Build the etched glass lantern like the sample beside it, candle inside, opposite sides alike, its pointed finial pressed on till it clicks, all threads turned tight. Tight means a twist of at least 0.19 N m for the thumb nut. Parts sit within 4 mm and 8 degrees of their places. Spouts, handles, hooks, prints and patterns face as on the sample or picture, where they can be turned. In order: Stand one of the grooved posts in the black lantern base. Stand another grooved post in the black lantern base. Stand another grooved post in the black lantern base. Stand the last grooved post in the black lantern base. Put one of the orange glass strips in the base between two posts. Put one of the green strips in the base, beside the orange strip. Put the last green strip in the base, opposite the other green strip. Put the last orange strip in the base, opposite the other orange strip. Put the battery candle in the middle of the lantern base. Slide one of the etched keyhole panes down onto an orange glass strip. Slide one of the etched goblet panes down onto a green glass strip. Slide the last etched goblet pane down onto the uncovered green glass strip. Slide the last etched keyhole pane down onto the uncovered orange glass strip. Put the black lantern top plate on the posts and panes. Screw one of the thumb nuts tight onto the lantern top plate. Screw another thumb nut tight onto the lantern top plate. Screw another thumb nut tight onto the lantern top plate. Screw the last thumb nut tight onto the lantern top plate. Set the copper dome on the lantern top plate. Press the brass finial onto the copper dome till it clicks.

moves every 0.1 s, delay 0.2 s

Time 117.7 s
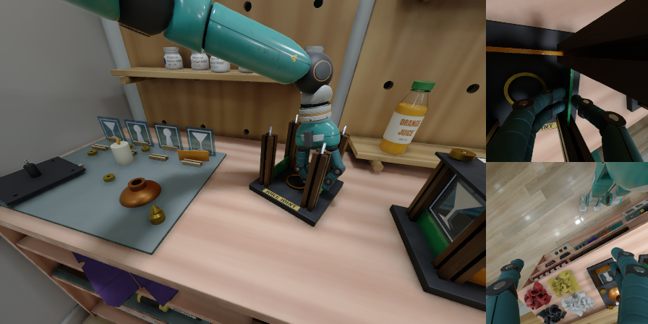C532 R588485197500600500430500571126t500425646i512574647m488574647e589439125 L546566333520596480570472435010t500515647i512488647m488488647e465485332 E545532

hold
hold
hold
hold
hold
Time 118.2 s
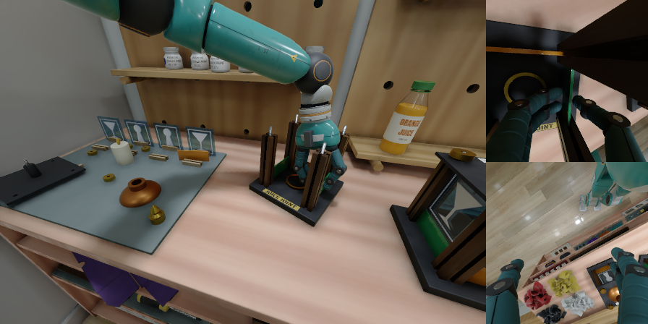C532 R588485198500600500430500571126t500425646i512574647m488574647e589439125 L546566333520596480570472435015t500517645i512485647m488485647e465485332 E545532

L500493500
L500485501
L498473503501501500500
L493464507502503501500t500501500i500499500m500499500
L485462518504506503500
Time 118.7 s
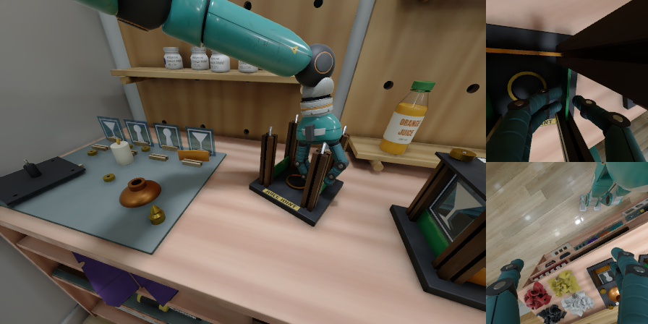C532 R588485197500600500430500571126t500425646i512574647m488574647e589439125 L545560334520596481570472434015t500517645i512485647m488485647e464481333 E545532

L477466527505509505500
L473468532506511506500
L471469533507512506500
L467473532508512506500
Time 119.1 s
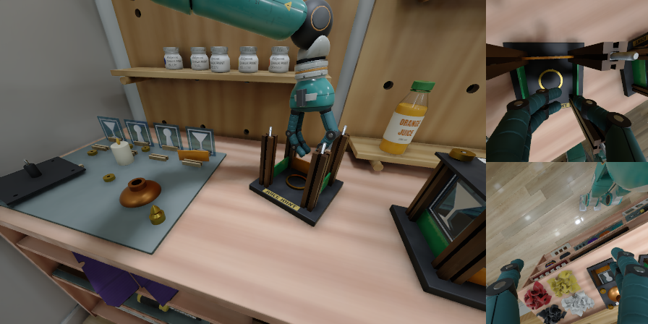C532 R588485198500600500430500571126t500425646i512574647m488574647e589439125 L537544344512598486563481425017t500518645i512484647m488484647e458472335 E545532

L463477530508513506500
L460482529509514506500e476481502
L457487527510514506500e472482501
L454493523511515505500e466486499
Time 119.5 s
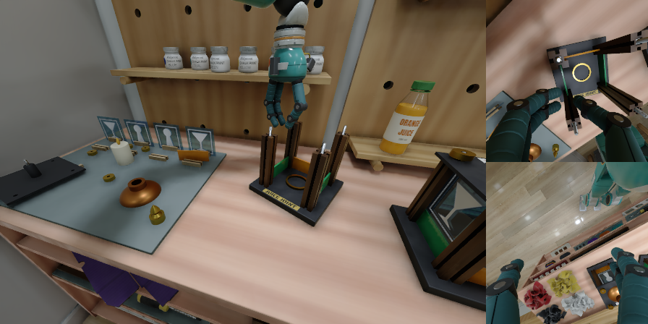C532 R588485198500600500430500571126t500425646i512574647m488574647e589439125 L521534357502600497548496412017t500518645i512484647m488484647e450463336 E545532

L452498520511515504500
L450507516511514504500
L450514512510514504500
L451518509510514502500
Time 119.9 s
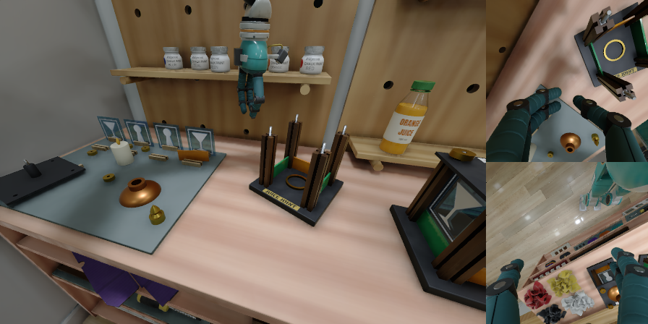C532 R587485197500600500430500571126t500425646i512574647m488574647e589439125 L500534366496599514528514405017t500518645i512484647m488484647e434459335 E545532

L451522506510513501500
L452526502509512501500
L455528499509511501500
L457530497509510501500
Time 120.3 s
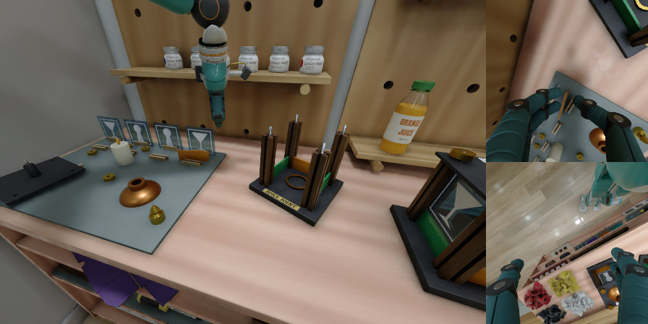C532 R587485197500600500430500571126t500425646i512574647m488574647e589439125 L479542370498596529509529405017t500518645i512484647m488484647e416457330 E545532

L460530498508509500500
L468527502506508500500
L479523506504505500500
L490517510502502500500
